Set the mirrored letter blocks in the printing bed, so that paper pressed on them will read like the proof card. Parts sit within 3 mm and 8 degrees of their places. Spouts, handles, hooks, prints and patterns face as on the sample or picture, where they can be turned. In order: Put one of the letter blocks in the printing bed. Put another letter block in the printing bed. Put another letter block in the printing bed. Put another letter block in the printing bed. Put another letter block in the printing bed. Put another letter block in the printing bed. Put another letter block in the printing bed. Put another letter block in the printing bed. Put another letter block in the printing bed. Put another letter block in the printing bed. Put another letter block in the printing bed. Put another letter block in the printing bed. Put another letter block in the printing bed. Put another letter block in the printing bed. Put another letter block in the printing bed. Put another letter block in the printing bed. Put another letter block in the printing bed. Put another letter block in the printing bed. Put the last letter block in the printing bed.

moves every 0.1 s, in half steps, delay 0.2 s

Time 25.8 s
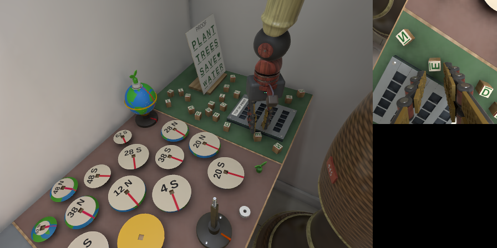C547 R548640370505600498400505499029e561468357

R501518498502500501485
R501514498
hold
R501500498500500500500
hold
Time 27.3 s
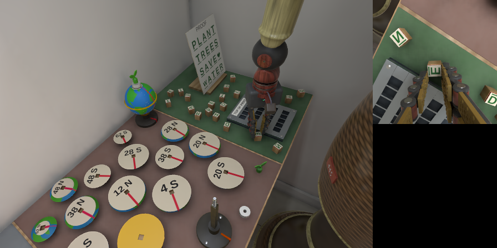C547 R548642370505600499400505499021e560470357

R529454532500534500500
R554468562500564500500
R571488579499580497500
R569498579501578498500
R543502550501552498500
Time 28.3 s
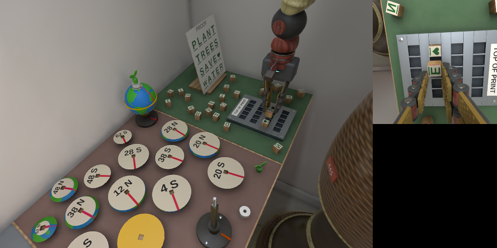C547 R563634387504600496418505557021e576464366

hold
R503498499
hold
hold
hold
R501508498
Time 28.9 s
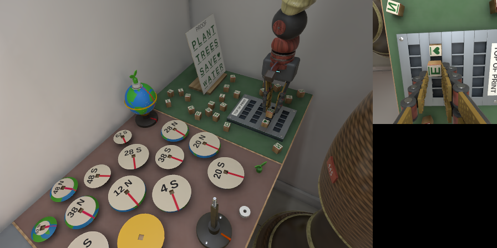C547 R563635387504600496418505557021e576465367

R501520498
R501522498
R498514499
R501506498
hold
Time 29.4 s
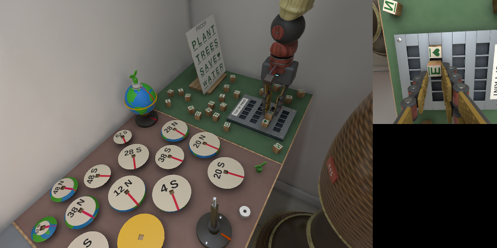C547 R563639388504600496418506556021e575468369

hold
hold
hold
hold
R499496497
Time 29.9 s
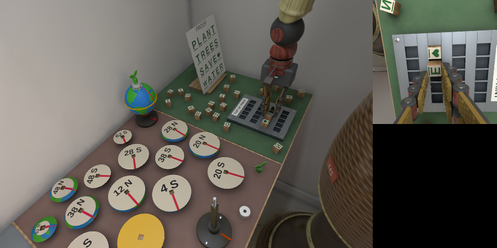C547 R563639387504600496418505556021e575469369

hold
R500496496
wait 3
R503500499
R503504499
R501510498
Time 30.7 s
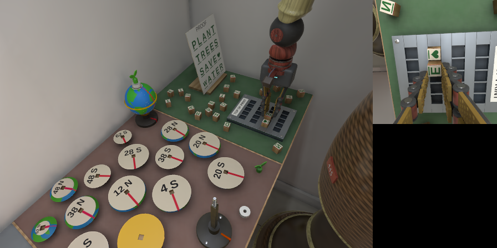C547 R562639387504600496418505556021e574469369

R501512498500500500510
R501510498500500500507
R501506498
hold
hold
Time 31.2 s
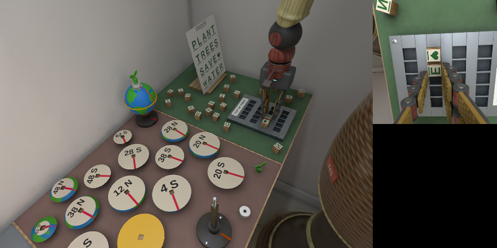C547 R562642387504600496418506557022e573472370

hold
hold
hold
hold
R503478499
R502462501
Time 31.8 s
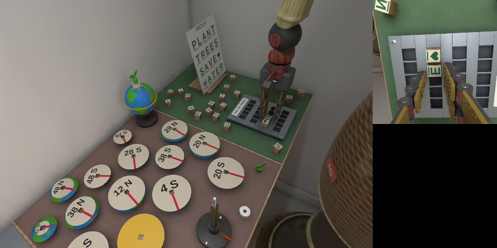C547 R562643387504600496418506557028e573472370

R494460511
R483472523500498500500
R466482551501496498500
R450486577500494500500
R437490594500492500500
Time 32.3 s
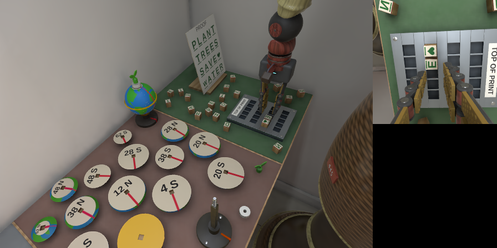C547 R560636391504600496417506556028e574467369

R436496598502492501500
R438500592502492501500
R445504584502492501500
R460506562
R475506538
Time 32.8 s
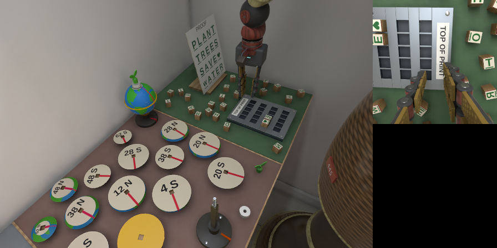C547 R544635416505600496414506550028e569475377

R490502515501498503500
hold
R501496498
hold
R501500498
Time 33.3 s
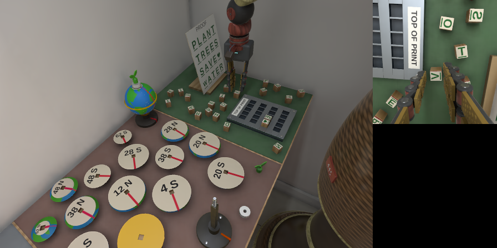C547 R539637423504600497412505548028e567478380

R501512496
R501524496502502501500
R501530496
R501526496500500500486
R501516498
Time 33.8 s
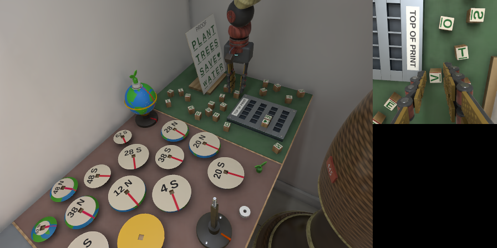C547 R539642423504600497413505549028e566482381

R503506499
hold
hold
R501496498
hold
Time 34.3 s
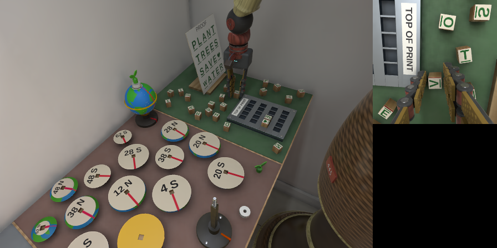C547 R539645423504600497413505548025e566484382

hold
R501498498500500500492
hold
hold
R501476498
R501456496502498501500
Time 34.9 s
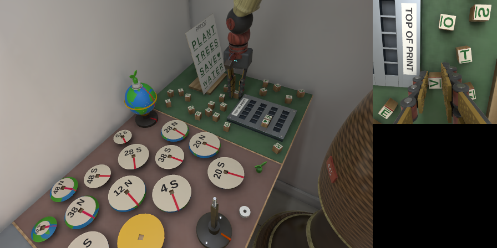C547 R539645423504600497413505548021e566484382

R505444493502488501500
R512448485500474500500
R518456479500448500500
R525466473500424500500
R531480467501408498500
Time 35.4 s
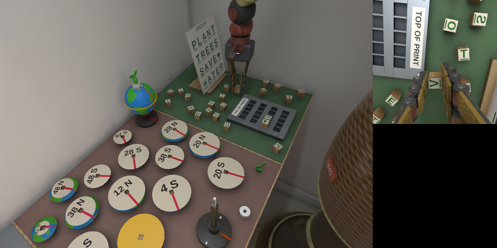C547 R540634422504600498407504536021e569474377

R532488465501402498500
R534494461501400498500
R533496463498400499500
R533496463498400499500
R530496464500400500500
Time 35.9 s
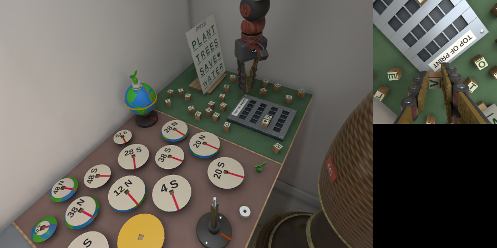C547 R549631412504600502416504446021e572467372

R531496462500400500500
R531496462500400500500
R534498461500400500500
R533498463500400500500
R532498465500402500500
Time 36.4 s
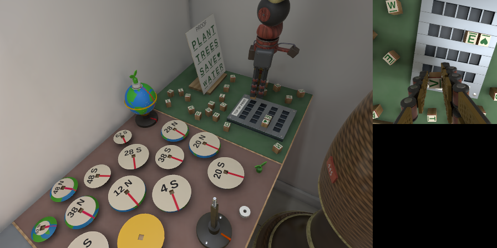C547 R556631404501600504481504402021e576463370

R530498464501406498500
R530504464501408498500
R530508466500412500500
R522510474498430499500
R515510482500454500500
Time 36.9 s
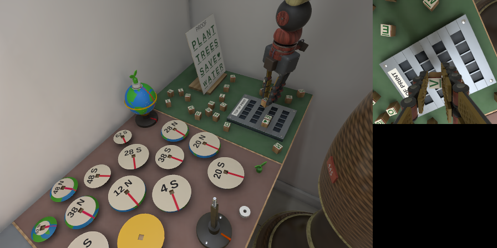C547 R563632395498600503562504422021e579461370

R508508490500476500500
hold
R501498498500498500500
hold
hold
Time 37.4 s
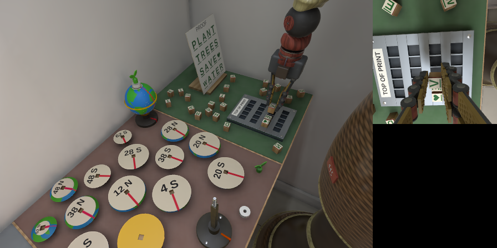C547 R566634392497600502582503443021e581463369

R503496497
R503502497
R503514497502498501500
R501522496
R501524496
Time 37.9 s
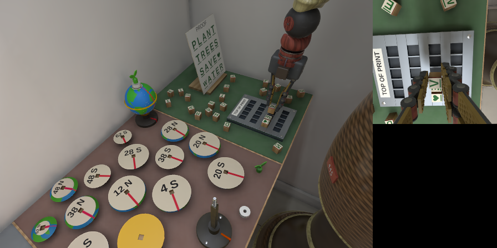C547 R566636392497600502583504444021e580465370

R501520498
R501518498
R501512498500500500510
R503508497500500500507
R503504499
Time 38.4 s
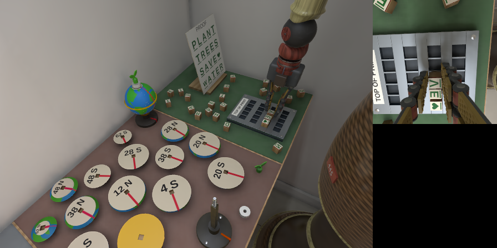C547 R566642392497600502583504444021e579470371

hold
hold
hold
hold
hold
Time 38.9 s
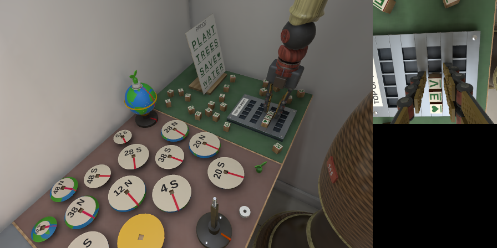C547 R566642392497600502583504444028e579471372

hold
R501480496
R503464499
R502462511502508501500
R504472523503520499500
R504484536501528496500
R503490544502534494500
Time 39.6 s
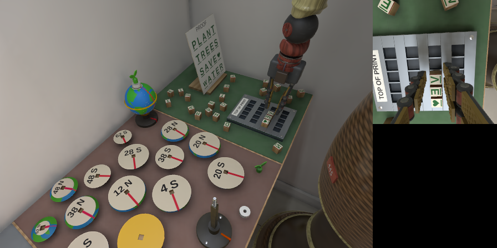C547 R566637393497600503580504441029e580465372

R504492546504536495500
R507490545504538495500
R509492563503550492500
R507494590504570489500
R507496609503582486500
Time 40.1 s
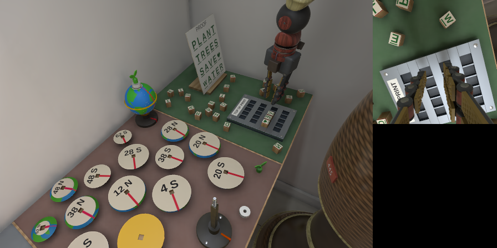C547 R568635407504600505553502415029e581467374

R508498612501584485500
R509502603500580487500
R510504595499574487500
R508506571499558491500
R504508546500538494500
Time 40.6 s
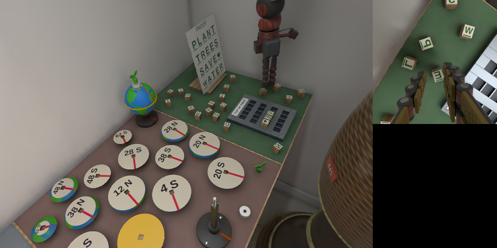C547 R569636435518598496484499401028e581479386

R504504518501520496500
R500498504
hold
hold
R501512498
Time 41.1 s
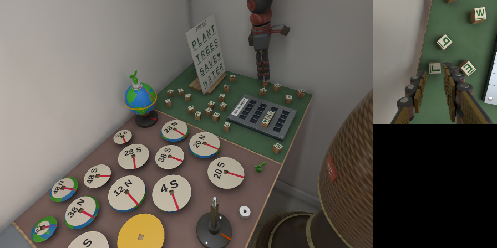C547 R570637442520598492466500406029e581485390

R501526498
R501532496
R501526496500500500486
R501514496
R501506498
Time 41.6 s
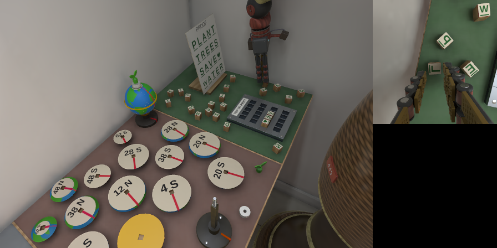C547 R570643442521598492466500406028e580489392

R501500498
hold
hold
hold
hold
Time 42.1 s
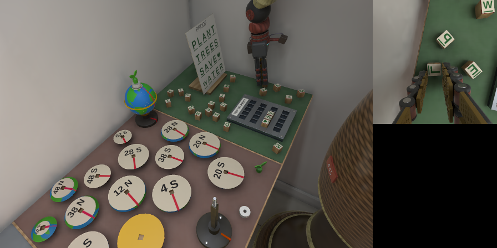C547 R570645442521598492466500406022e579491392

R501496498501500503492
hold
R503496497500500500500
hold
hold
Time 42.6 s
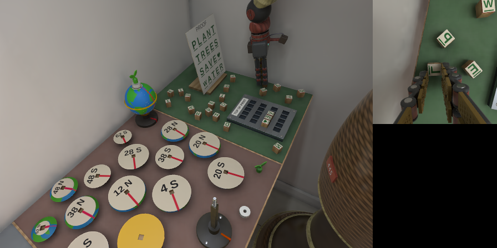C547 R570645442520598493466500406021e580490392

R501476498
R500456496
R496442492500510500500
R494446481500526500500
R487456467500550500500
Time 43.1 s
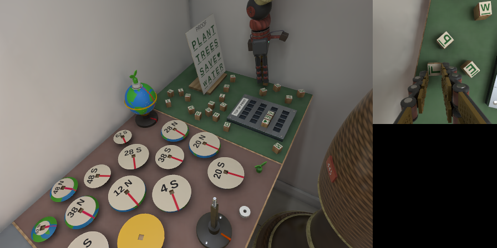C547 R569639442520598493466500406021e580485390

R479466454500572500500
R473480445499586502500
R472488443499592502500
R474494439497594501500
R471496440497594501500
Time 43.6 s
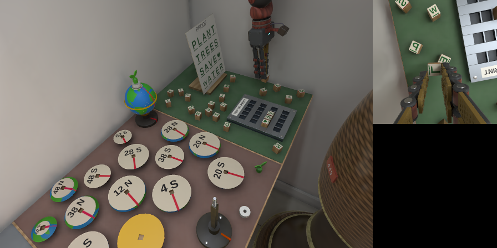C547 R563631430512598483416501446021e581478386

R471498440499594502500
R470500442499594502500
R472506443499590502500
R474510448500582500500
R483514460500562500500
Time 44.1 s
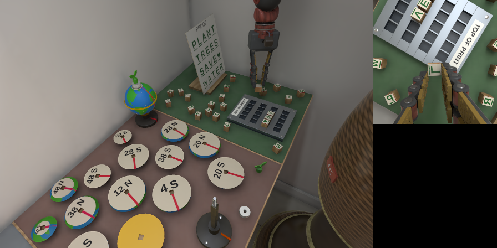C547 R555631415495598480404500527021e582473381

R489512477499540502500
R498508489499518502500
hold
hold
R501494498500500500500
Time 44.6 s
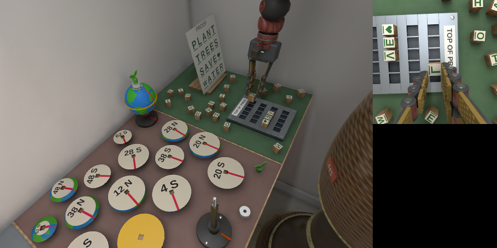C547 R553635410489598482417501556021e582473379

hold
hold
R501510496
R500522496
R500528496
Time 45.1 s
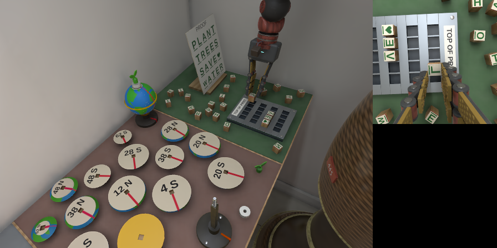C547 R552634410489598482417501556021e581474380

R501522498
R501516498
R501514496502502501510
R501510496500502500507
R503506497
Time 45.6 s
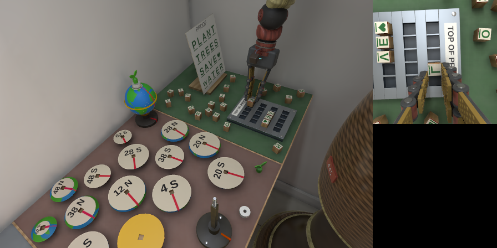C547 R552642410489598482418501557021e580479382

R503500499
hold
hold
hold
hold
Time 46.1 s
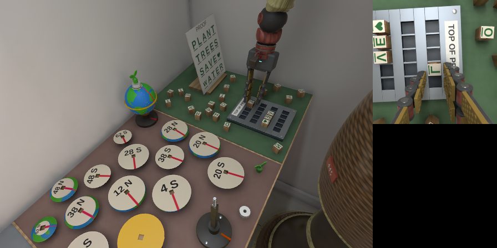C547 R552643409489598482418501557028e580480382

R501480498
R500464500
R497460514503494499500
R493468530505488498500
R482478561508478496500
R474486588511468493500
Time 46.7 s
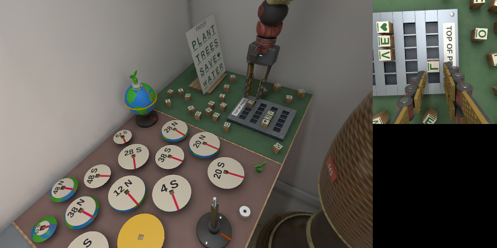C547 R551636414491598484415500552028e580475381

R467492607515462493500
R467494612517460494500
R469498608517462495500
R471502600516464497500
R479506573513474499500
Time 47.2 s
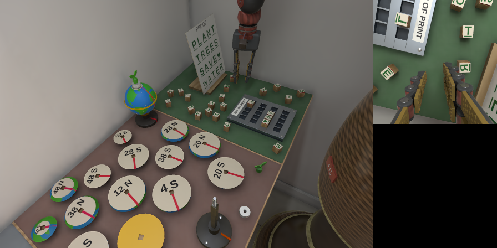C547 R543635440499600493403501524028e574483387

R488506545509484499500
R496502518506492500500
hold
hold
hold
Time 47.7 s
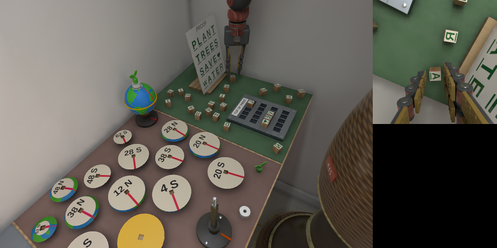C547 R540637451501600499401501510028e572488390

R501512498
R501528498
R501534498
R501526498500500500486
R501514496
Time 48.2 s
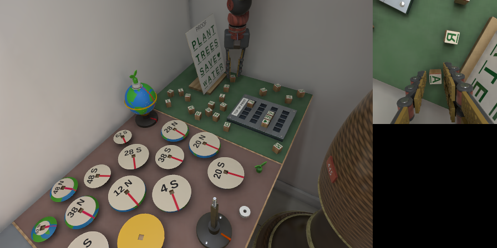C547 R540643451501600500401501510028e572492391

R501504496
R503500497
hold
hold
R501496498
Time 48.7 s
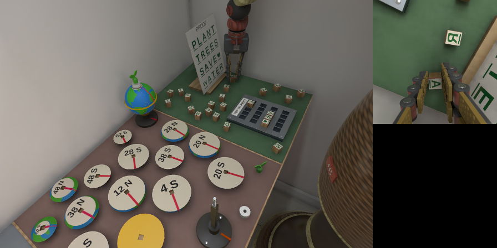C547 R540645451501600500401501510022e571494392

R501496498500500500492
hold
hold
R501476498
R502456494
R504442484500504500500
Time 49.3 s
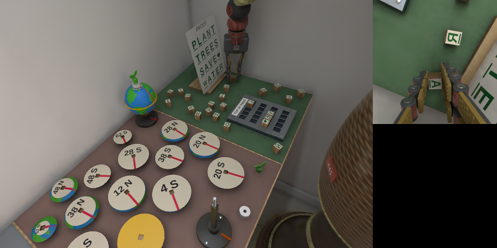C547 R540645451501600499401501510021e571493392

R506446466500508500500
R508454439500516500500
R509466412500524500500
R512480393498530499500
R512488387497530501500
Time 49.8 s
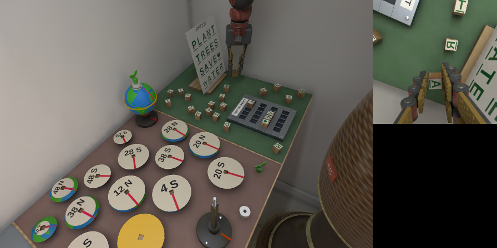C547 R541632442500600500402500519021e573479383

R513494385497530501500
R514500388498532499500
R512504392498530499500
R511508400498526499500
R509512424499520502500
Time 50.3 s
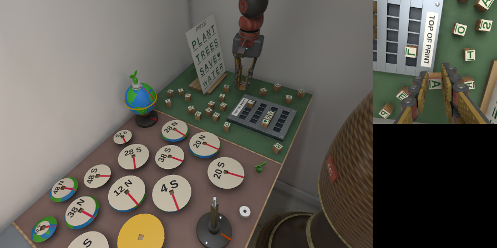C547 R544631413501600500411501545021e572469371

R507512452499514502500
R504506478
hold
hold
hold
